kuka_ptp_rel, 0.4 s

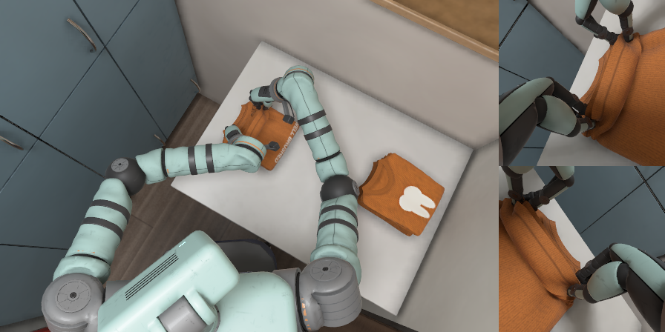R joints 47 25 -14 76 89 -101 -14, 571 -155 36, -2 -6 -100, 36 93 -6, 1, tips 13 29 105, 17 43 106, 4 43 106. L joints 74 7 -72 83 79 -129 156, 465 -76 36, -5 -2 -100, -90 -44 6, 0, tips 12 -31 105, 18 -43 106, 3 -37 104. Torso joints 234. Base. Camera 131 -90 1146, 23 -2 -97, -7 -100 0

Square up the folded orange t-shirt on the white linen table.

R: PTP_REL {A1 0.15, A2 -0.09, A3 -0.11, A4 -0.53, A5 0.04, A6 -0.02, A7 -0.11}
R: GRIP(0.0)
L: PTP_REL {A1 -0.12, A2 0.02, A3 0.04, A4 -0.25, A5 -0.19, A6 0.46, A7 -0.40}
